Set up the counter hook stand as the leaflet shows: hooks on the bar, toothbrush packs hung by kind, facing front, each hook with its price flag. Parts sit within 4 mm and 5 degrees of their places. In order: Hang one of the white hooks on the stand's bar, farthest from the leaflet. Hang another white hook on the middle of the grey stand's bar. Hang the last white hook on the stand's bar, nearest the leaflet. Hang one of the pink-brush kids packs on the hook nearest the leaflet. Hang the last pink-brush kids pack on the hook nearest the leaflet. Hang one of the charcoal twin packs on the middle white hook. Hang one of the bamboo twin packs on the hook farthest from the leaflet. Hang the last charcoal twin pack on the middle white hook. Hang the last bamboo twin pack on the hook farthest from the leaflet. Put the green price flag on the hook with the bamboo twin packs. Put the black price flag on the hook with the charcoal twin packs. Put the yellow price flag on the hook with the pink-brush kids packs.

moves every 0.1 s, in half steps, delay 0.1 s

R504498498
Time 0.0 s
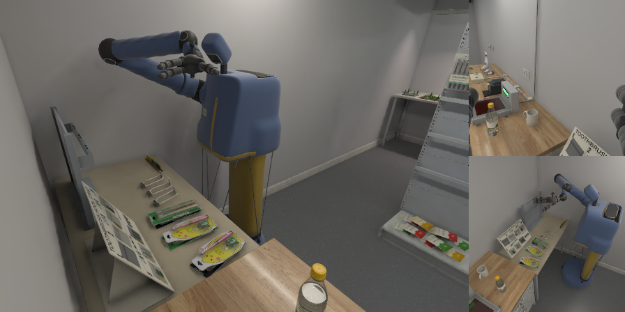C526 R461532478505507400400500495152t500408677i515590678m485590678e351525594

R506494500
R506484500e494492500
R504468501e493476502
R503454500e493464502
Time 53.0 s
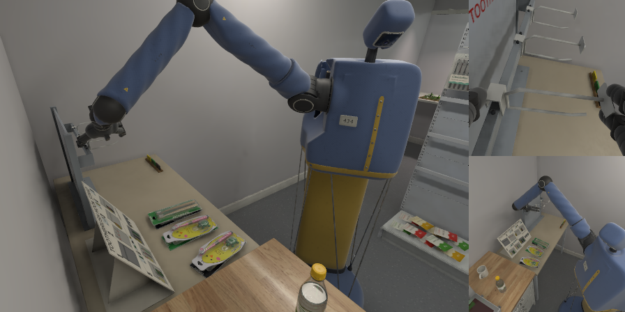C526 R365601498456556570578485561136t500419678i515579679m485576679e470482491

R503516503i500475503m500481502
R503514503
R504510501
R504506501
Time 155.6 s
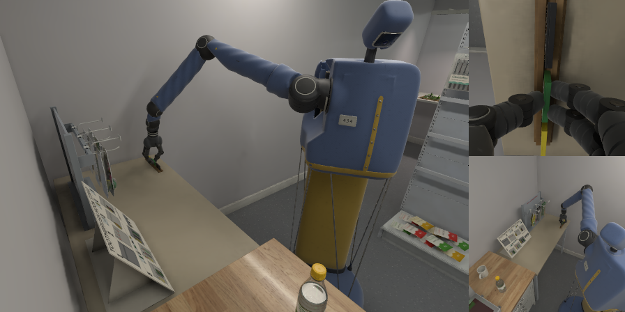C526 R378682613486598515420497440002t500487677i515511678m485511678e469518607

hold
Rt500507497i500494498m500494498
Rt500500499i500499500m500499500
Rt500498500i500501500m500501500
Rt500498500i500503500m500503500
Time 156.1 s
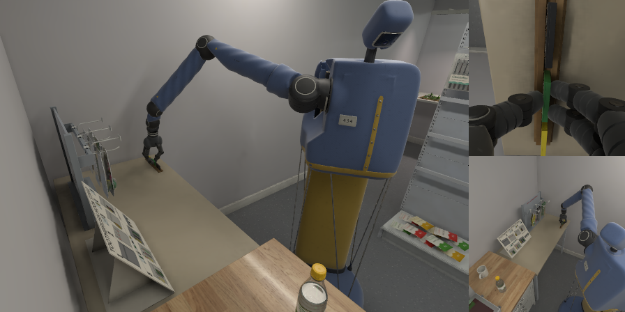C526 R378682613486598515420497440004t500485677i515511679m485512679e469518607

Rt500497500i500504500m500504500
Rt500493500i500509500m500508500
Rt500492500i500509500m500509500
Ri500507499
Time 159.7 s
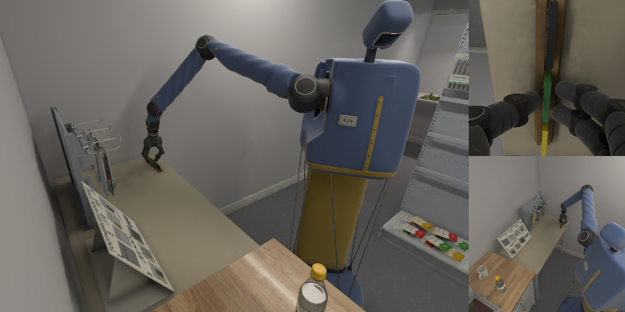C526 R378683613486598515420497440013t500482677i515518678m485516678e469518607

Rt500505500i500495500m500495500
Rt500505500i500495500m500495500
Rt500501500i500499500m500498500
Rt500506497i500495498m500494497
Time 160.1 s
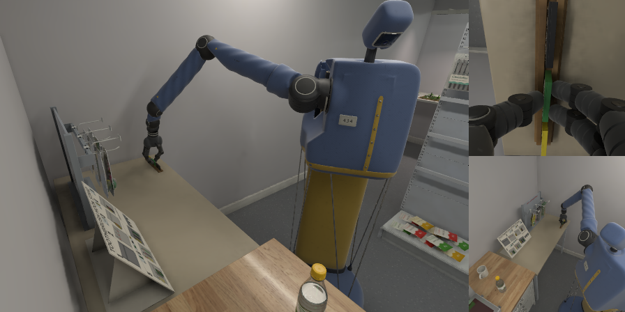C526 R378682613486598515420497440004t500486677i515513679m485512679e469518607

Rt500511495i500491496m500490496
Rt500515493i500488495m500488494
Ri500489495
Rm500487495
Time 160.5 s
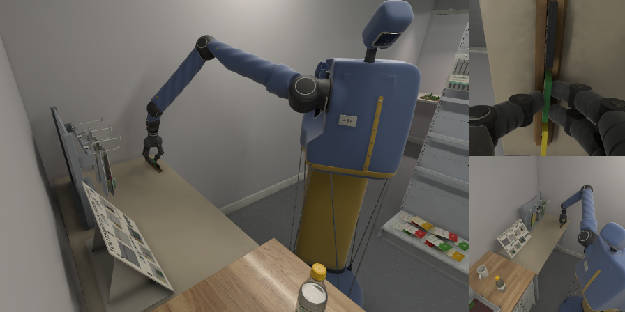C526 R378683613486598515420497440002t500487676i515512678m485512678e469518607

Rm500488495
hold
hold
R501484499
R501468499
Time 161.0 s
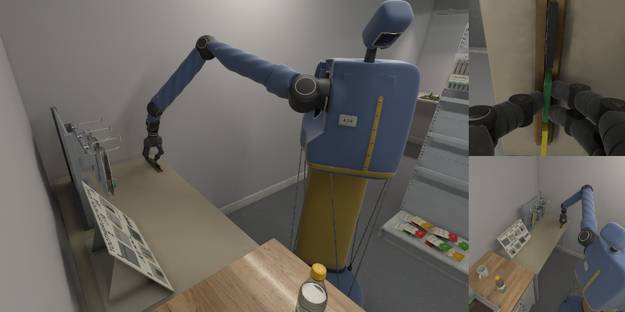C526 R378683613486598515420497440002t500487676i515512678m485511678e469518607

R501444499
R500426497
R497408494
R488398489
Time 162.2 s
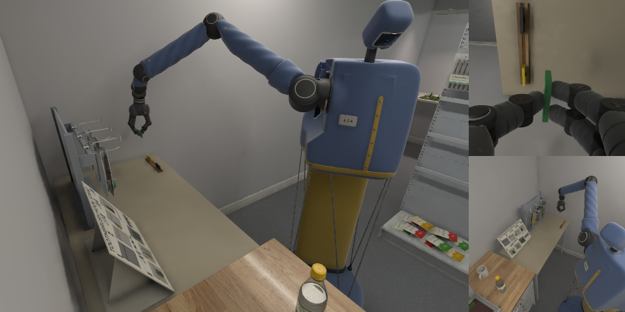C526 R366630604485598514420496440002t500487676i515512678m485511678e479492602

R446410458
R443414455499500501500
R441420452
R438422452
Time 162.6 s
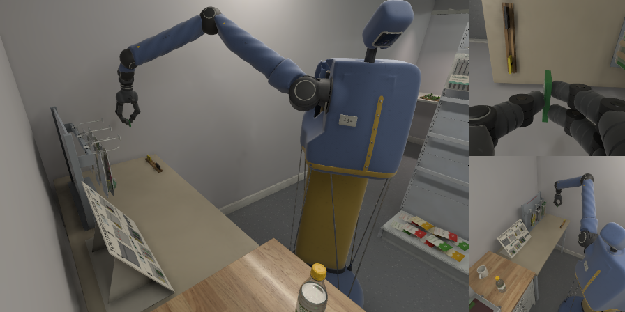C526 R354611595484598514420496440002t500487676i515512678m485511678e475488592

R436426451
R435432450
R441444452500498503500e449528414
R449454460e455530422
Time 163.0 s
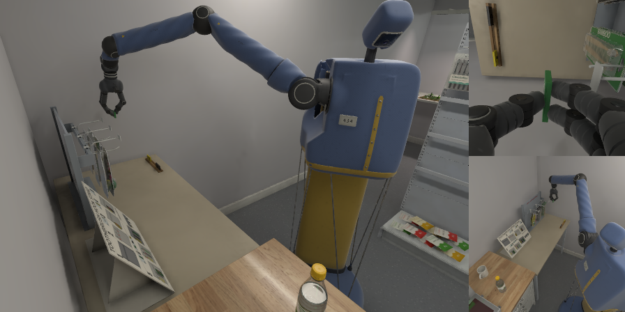C526 R340596584484598514420496440002t500487676i515512678m485511678e468488576

R467468474e461532442
R480478484e469530460
R493488493
hold
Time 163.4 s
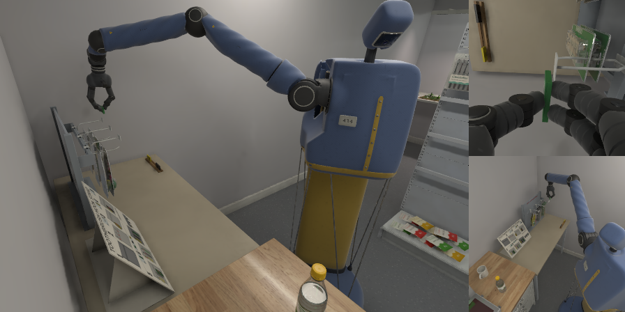C526 R332589578484598514421495439002t500487676i515512678m485511678e463491565

hold
R504496501
hold
hold
hold
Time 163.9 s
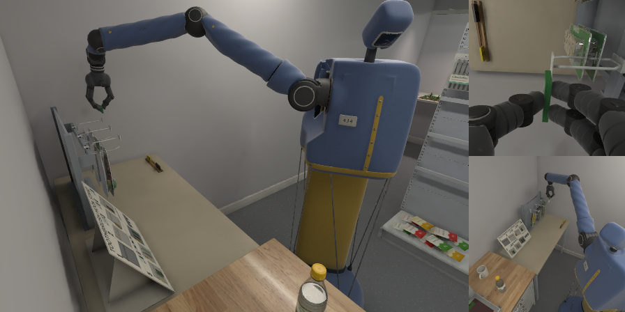C526 R331589577483598513421495439002t500487676i515512678m485511678e462491565

R504496504
hold
R506496503
hold
hold
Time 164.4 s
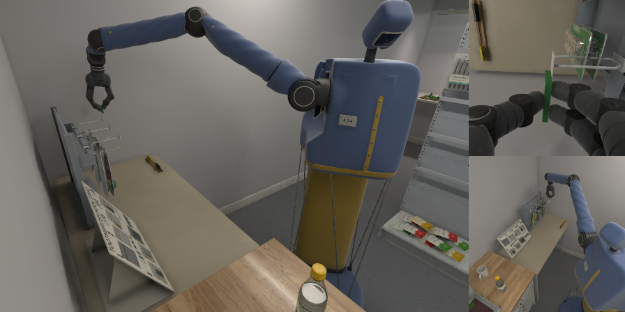C526 R331589577483598513421495439002t500487676i515512678m485511678e463490565

R505500491
R508506483
R511512480
R509512481
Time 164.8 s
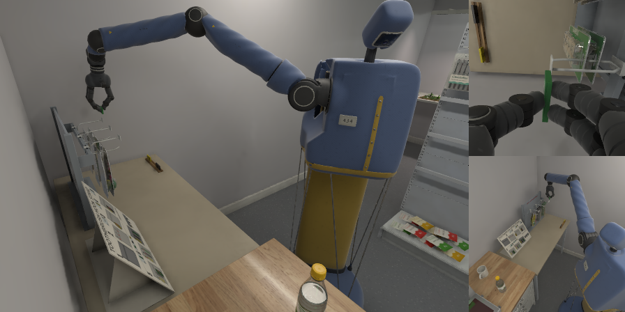C526 R332590576483598513421495439002t500487676i515512678m485511678e463490565

R508512486
R507510490
R504508496
R504504498
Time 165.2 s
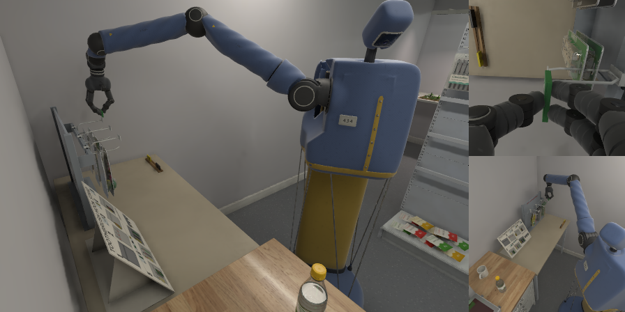C526 R333593572483598514421495439002t500487676i515512678m485511678e463491565

hold
hold
hold
R504498501
R504502501
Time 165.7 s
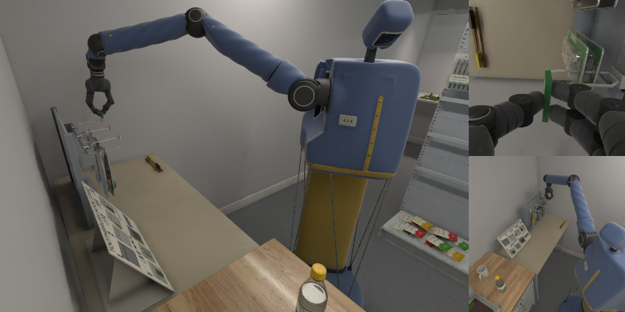C526 R333594572483598514421495439002t500487676i515512678m485511678e462491566

R504506501501500501500
R504508501
R504508501
R504508501
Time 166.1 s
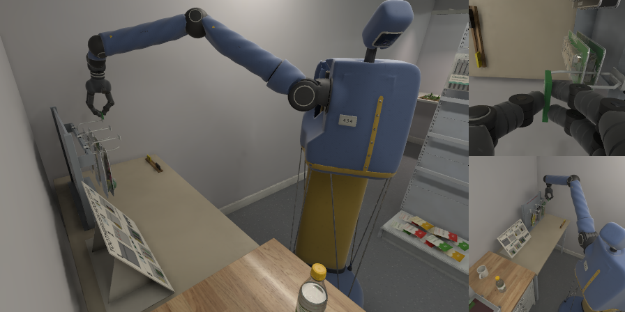C526 R333595572483597514421495439002t500487676i515512678m485511678e462491566

R504508501
R504508501
R504508501
R504508501
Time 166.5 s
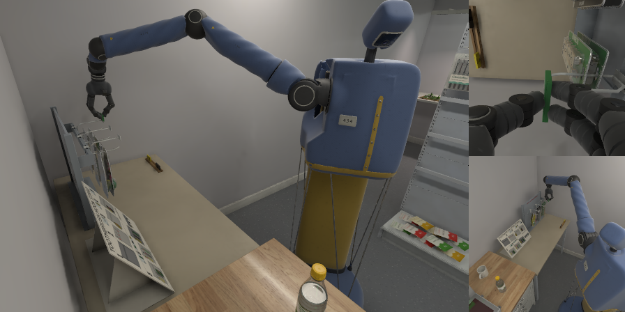C526 R333598572483597514421495439002t500487676i515512678m485511678e462493567

R504508501
R504508501
R503508503
R504508501
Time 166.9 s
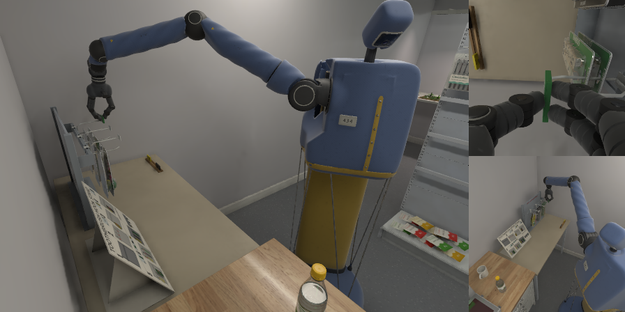C526 R333600572482597514421495439002t500487676i515512678m485511678e461494568

R504506501
R504502501
hold
R504496501
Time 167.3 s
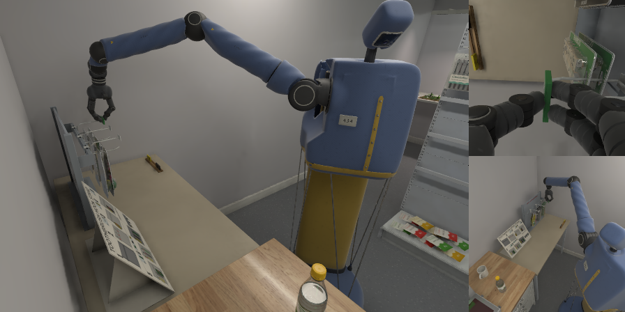C526 R333602572482597514421495439002t500487676i515512678m485511678e461495568

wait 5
Rt500510496i500493498m500491497
Rt500503499i500498499m500497499
Rt500499500i500501500m500501500
R504498501t500498500i500502500m500502500
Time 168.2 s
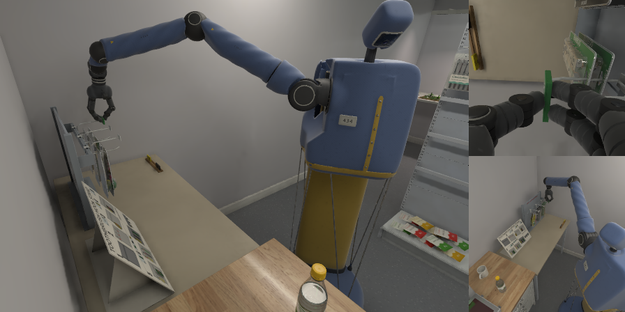C526 R333602572482597514421495439003t500487676i515513678m485512679e461494568

Rt500497500i500503500m500503500
Rt500495500i500504500m500505500
Rt500491500i500509500m500509499
Ri500507500
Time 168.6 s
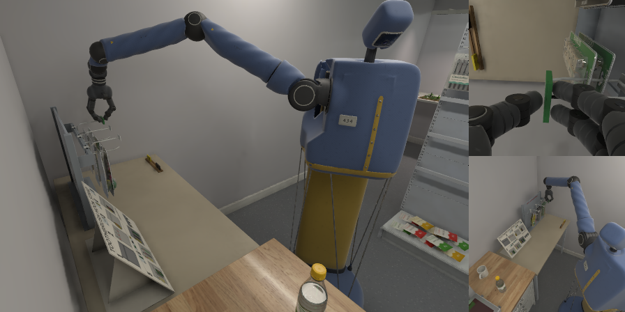C526 R333602572483597514421495439012t500482677i515516678m485517679e461495568

Rm500505500
hold
hold
hold
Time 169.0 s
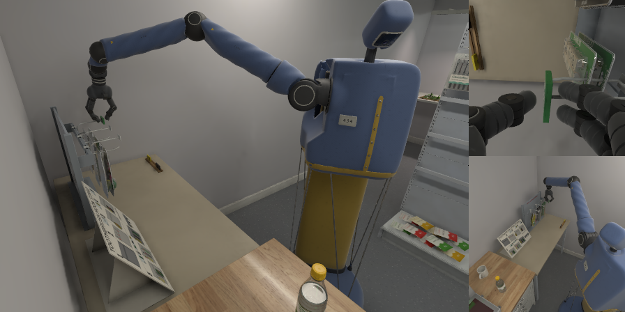C526 R333602572482597514421495439024t500476677i515522678m485523678e461495568

hold
hold
hold
hold
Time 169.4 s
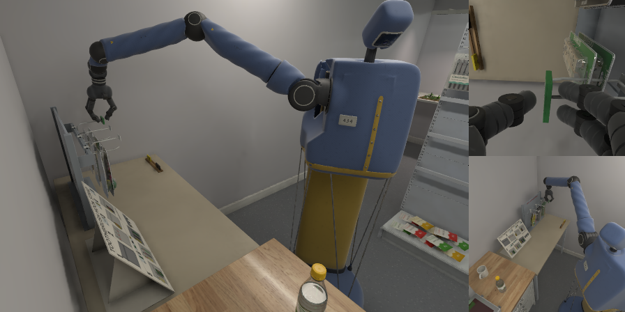C526 R333602572482597514421495439024t500476677i515522678m485523678e461495568

hold
R506472503
R511450505
R529442513
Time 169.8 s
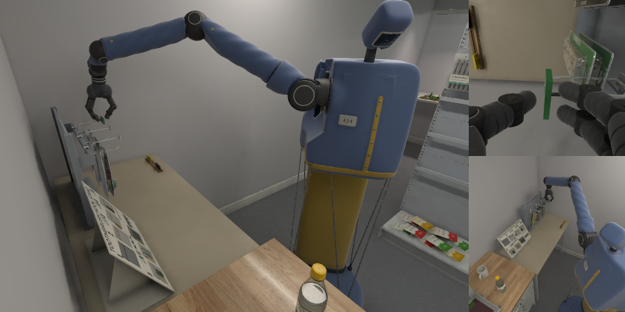C526 R333599572482597514421495439024t500476677i515522678m485523678e461494568

R547454523
R569478535e534466537
R585504544500498497500e543468551
R591530547e540482562
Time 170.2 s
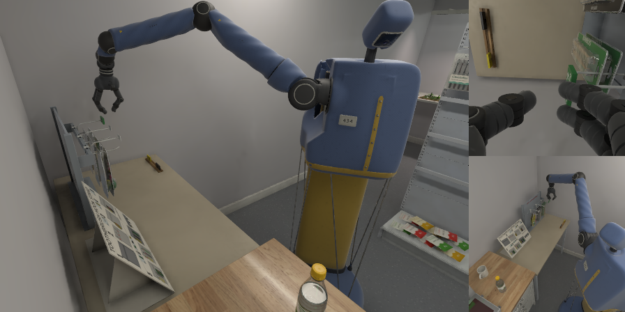C526 R343592578482597514421495439024t500476676i515522678m485523678e470484574

R588548544e535498568
R580564540e526510563
R576574536e519518556
R567582531e509526549
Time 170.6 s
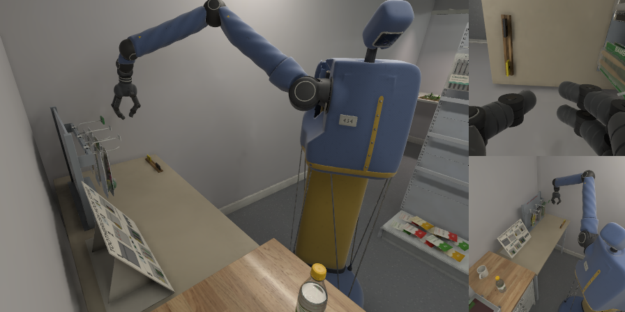C526 R361604587482597514422495438024t500476676i515522678m485523678e480480590

R563590526e498534542
R556594522500500497500
R553596520
R547598517e481540515
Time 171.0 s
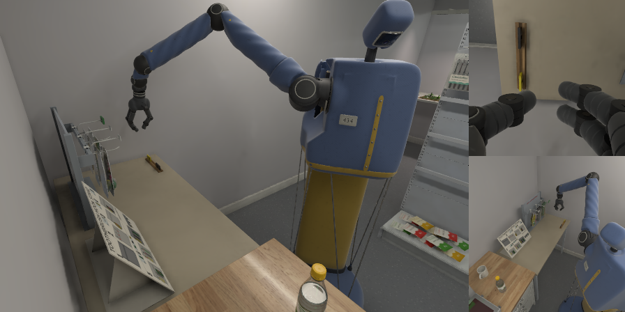C526 R373624593484598514422496438024t500476677i515522678m485523678e484484600

R544600517e476540505
R540602516e472548506
R537602513e471556511
R534598510
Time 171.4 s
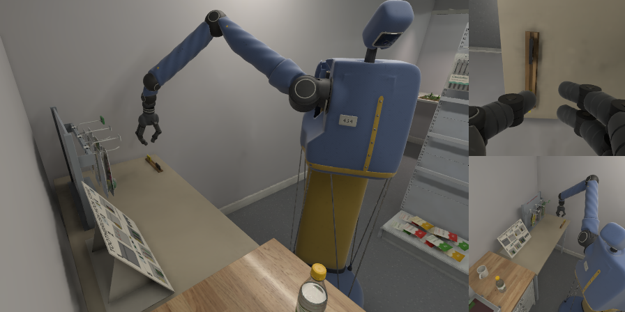C526 R381646596484598514421496438024t500476677i515522678m485523678e482490604

R530592509
R524576506
R520562505500500500500
R516546501
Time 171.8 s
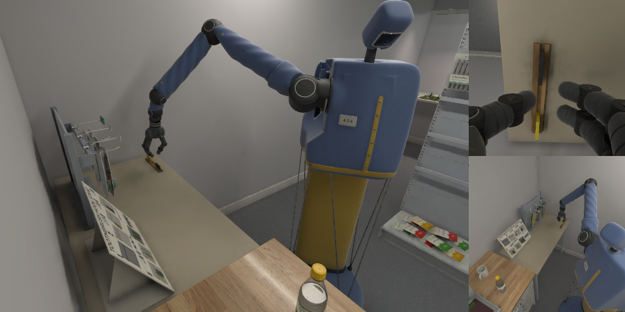C526 R387665598484598514421496438024t500476677i515522678m485523678e477500606

R511528502
R506512500
hold
hold
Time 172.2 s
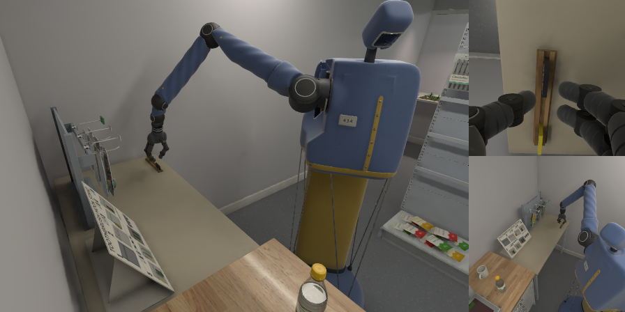C526 R388671599484598514421496438024t500476677i515522678m485523678e475504606

R503496500
R503500500
R503510500
R503524497499502501500
R503532497
R503534497499502501500
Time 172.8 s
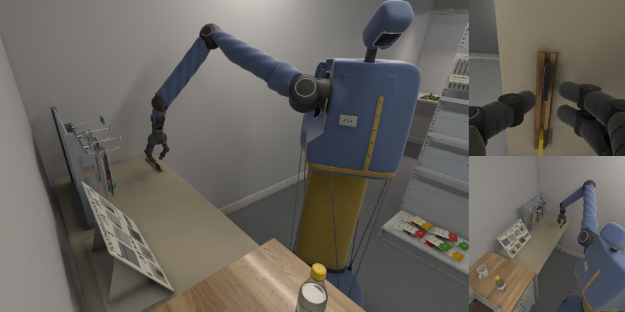C526 R389673599484598514421496439024t500476677i515522678m485523678e474506606

R503532497
R503526497
R503518500
R503512500
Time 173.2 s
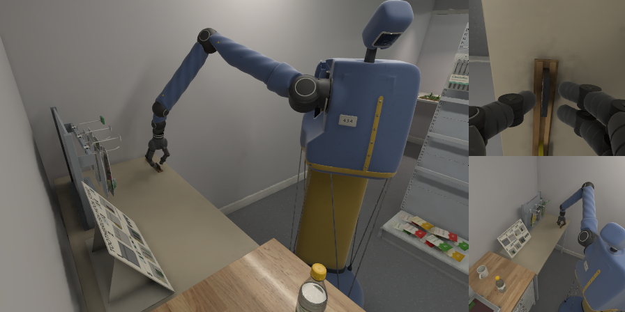C526 R389681598484598513421495439024t500476677i515522678m485523678e471510605

hold
hold
hold
hold
hold
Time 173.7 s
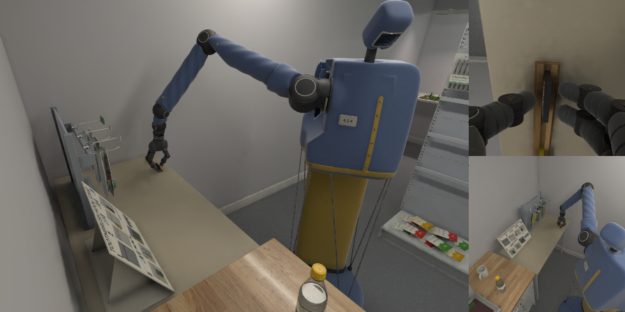C526 R389683598484598513421495439024t500476677i515522678m485523678e471511605

R500498497
hold
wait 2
Rt500505500i500495500m500494500
hold
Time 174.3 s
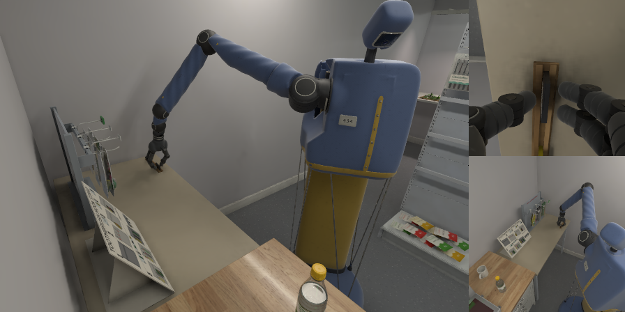C526 R389683598484598513421495439024t500476677i515522678m485523678e471512605

Rt500505500i500495500m500494500
Rt500505500i500494500m500494500
Rt500505500i500495500m500494500
Rt500505500i500494500m500494500
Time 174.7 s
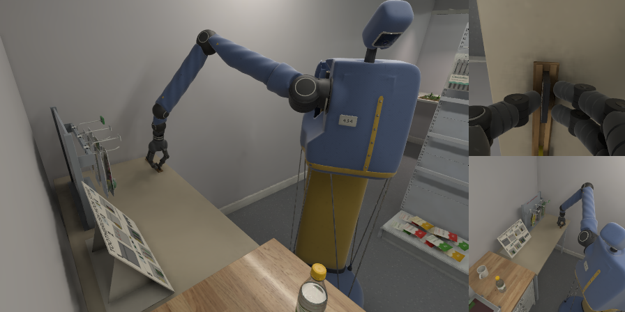C526 R389683598484598513421495439010t500483677i515516678m485515679e471512605

Rt500505500i500494499m500494499
Rt500499500i500494500m500498499
Rt500503499i500498499m500496499
Rt500509496i500495497m500493497
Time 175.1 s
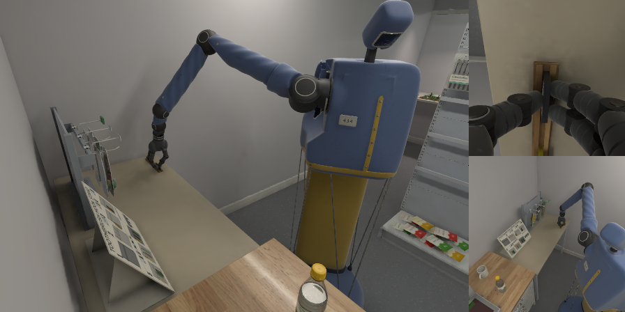C526 R389683598484598513421495439004t500485677i515512679m485512679e471512605

Rt500516493i500492495m500489495
Rt500516493i500490496m500489495
Ri500490496
hold
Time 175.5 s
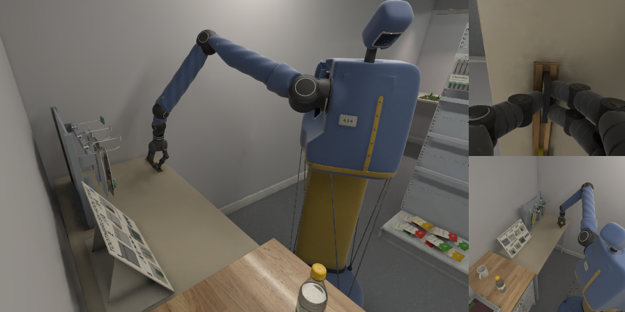C526 R389683598484598513421495439002t500486676i515511678m485511678e471512605

hold
R501484499
R501468499
R501444499
R503424497
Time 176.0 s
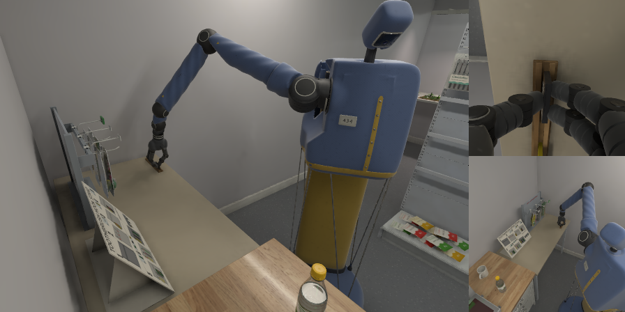C526 R388680598484598513421495439002t500487676i515511678m485511678e472510606

R498404490
R494396480
R489392471
R486394465
